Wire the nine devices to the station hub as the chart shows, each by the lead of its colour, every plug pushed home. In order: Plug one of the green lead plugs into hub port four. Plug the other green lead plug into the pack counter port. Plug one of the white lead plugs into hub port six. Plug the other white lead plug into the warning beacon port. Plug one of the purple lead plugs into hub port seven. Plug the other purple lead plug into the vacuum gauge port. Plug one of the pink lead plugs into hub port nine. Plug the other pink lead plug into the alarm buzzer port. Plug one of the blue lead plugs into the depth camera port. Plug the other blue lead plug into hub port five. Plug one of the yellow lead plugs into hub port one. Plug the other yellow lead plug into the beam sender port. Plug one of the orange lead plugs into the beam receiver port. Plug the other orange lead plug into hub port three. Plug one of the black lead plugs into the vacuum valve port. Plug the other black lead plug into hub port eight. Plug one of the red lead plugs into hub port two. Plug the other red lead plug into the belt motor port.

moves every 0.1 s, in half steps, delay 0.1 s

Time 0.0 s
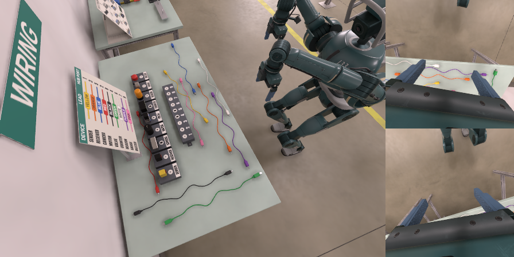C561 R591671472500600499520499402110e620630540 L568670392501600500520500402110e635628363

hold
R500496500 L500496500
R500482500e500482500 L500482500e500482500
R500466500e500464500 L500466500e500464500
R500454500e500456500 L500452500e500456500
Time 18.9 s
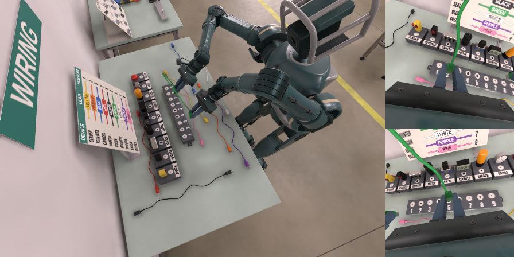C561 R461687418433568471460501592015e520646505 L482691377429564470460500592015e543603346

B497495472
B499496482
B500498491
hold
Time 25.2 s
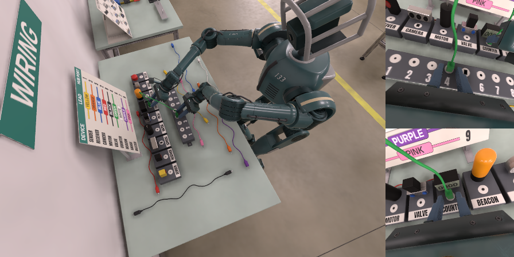C561 R422714415432569476467500594030e509660481 L465716391429564472465502594030e523638348

R565436524e519456563 L562448505e505474493
R574438526 L560448496e514450486
R581444531 L552454487e517446486
R587454534 L541464486
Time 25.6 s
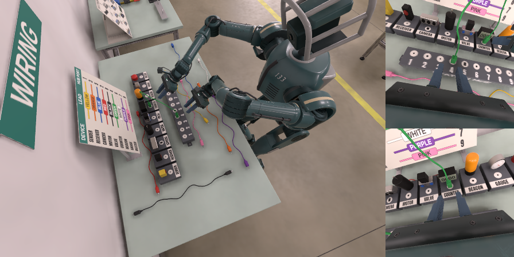C561 R438701420431569476467500594030e515652496 L477705391429564472465502594030e526628345

R591462536502500499500 L533472483
R589474534502496496500 L530478477502504496500
R584484528504492492500 L535482470504508492500
R576492522506486485500e532480538 L543486458506514485500
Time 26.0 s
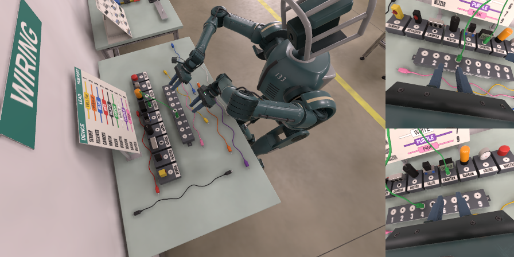C561 R459694428435572475463499593030e523649509 L486699385430568477470501595030e529622337

R570498517507480481500 L550488450506518479500
R564502514509476479500 L554488444505522475500
R560504512512474480500 L556490442505524472500e555480398
R560506512513474478500 L557492441505524472500
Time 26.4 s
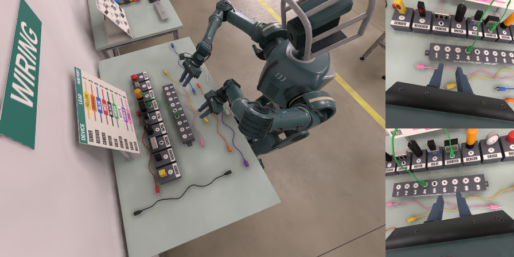C561 R473694431451582470447499585030e529646515 L498696373442581491486501599030e539617315

R557506512512476480500 L554492444504522473500
R547504510510480484500 L547492453502518477500
R535504507508484488500 L534496466501514483500
R519502504506492492500 L519498482499508490500
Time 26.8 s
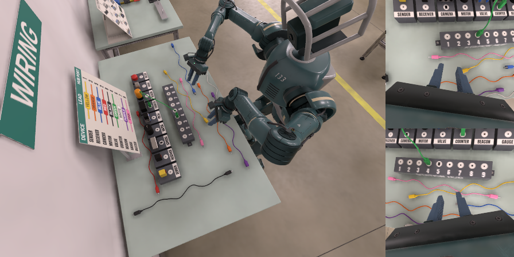C561 R482695432464588470436500577030e531645517 L507695365453588500499500600030e551618298

R506500500503498497500 L505500493
hold
hold
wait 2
B502496500
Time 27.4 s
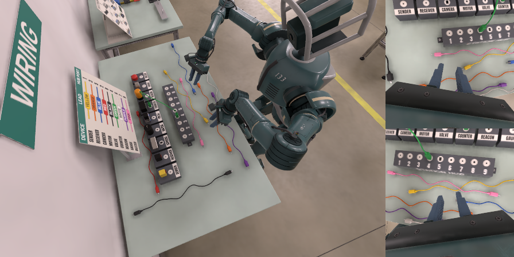C561 R483695432465589471436500576030e531644517 L508695364455589500500500600030e552618298

B504488501
B507480501
B509473501
R498502501 B510470501
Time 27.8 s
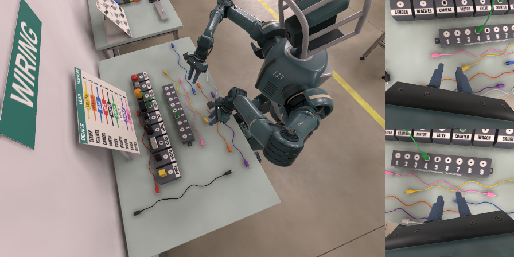C561 R480695438465589471435500576030e527644524 L505695369455589500499500600030e548618305

B510470501
B509473501
B508478501
B506484500
